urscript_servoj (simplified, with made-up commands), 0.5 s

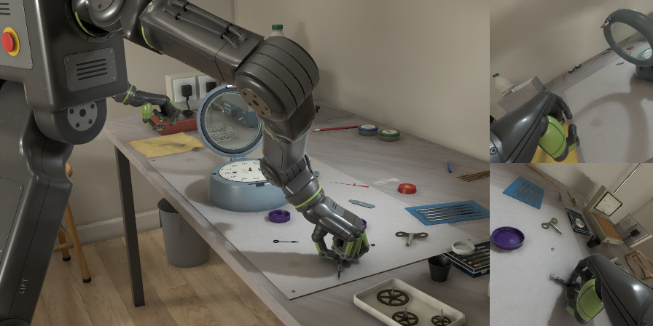R joints -26 76 -27 112 9 -65 127, 259 -492 -3, 3 2 -100, 39 -92 -1, 1, tips 18 34 106, 20 56 108, 6 45 63, -10 43 56, -22 42 51. L joints 68 56 -106 87 -1 4 90, 532 214 85, 16 -34 -93, -83 47 -31, 3, tips 17 -34 107, 18 -60 107, 6 -43 74, -10 -40 66, -21 -39 59. Torso joints 473. Base. Camera -638 -989 554, 74 59 -33, 61 -79 -4
right: servoj([-0.4532, 1.3196, -0.4676, 1.9542, 0.1598, -1.1397, 2.2252])
right: rq_move(253)
right: set_thumb([0.018, 0.034, 0.106])
right: set_index([0.020, 0.056, 0.108])
right: set_middle([0.006, 0.045, 0.063])
right: set_ring([-0.010, 0.043, 0.056])
right: set_little([-0.022, 0.042, 0.051])
left: servoj([1.1923, 0.9695, -1.8580, 1.5153, -0.0097, 0.0690, 1.5683])
left: rq_move(248)
left: set_thumb([0.017, -0.034, 0.107])
left: set_index([0.018, -0.060, 0.107])
left: set_middle([0.006, -0.043, 0.074])
left: set_ring([-0.010, -0.040, 0.066])
left: set_little([-0.021, -0.039, 0.059])
set_torso([0.473])
set_base([0.000, 0.000, 0.0000])

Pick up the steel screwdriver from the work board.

right: rq_move(234)
right: set_thumb([0.018, 0.031, 0.106])
right: set_index([0.019, 0.063, 0.108])
right: set_middle([0.006, 0.043, 0.073])
right: set_ring([-0.010, 0.041, 0.063])
right: set_little([-0.021, 0.040, 0.057])
left: rq_move(247)
left: set_middle([0.006, -0.043, 0.073])
set_base([0.000, 0.000, -0.0001])
